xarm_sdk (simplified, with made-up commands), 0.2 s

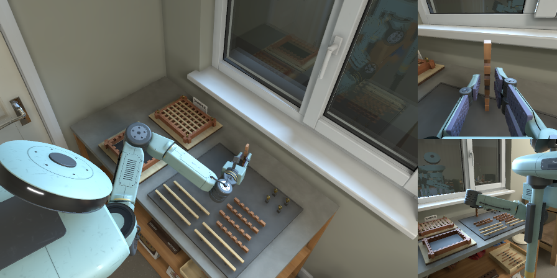R 830 88 109, 86 44 -26, 46 -89 0, 26. Base. Camera 141 -542 1250, 41 52 -75, 81 -58 4
arm.set_servo_cartesian([829.7, 87.9, 109.1, 179.4, -74.9, 27.7])
arm.set_gripper_position(181)
base.move(0.0, 0.0, 0.0)

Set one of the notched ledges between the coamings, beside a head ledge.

arm.set_servo_cartesian([829.7, 87.9, 109.1, 181.2, -75.0, 25.9])
arm.set_gripper_position(0)
base.move(0.1, 0.1, 0.0)
